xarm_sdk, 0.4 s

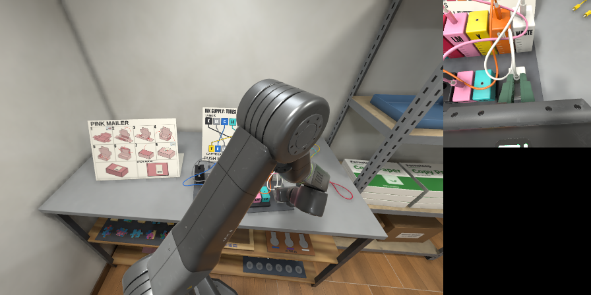R 112 -545 74, 61 -40 -68, -55 -83 0, 10. Base. Head -38 39. Camera -103 -56 680, 62 -48 -62, -61 -79 0
arm.set_servo_cartesian([112.0, -544.6, 74.5, -180.0, -46.9, -33.7])
arm.set_gripper_position(74)
base.move(0.0, 0.0, 0.0)
head.move(-37.6, 38.5)

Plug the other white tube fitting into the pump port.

arm.set_servo_cartesian([111.3, -544.2, 75.9, -179.8, -46.9, -33.8])
arm.set_gripper_position(190)
base.move(-0.1, -0.1, 0.0)
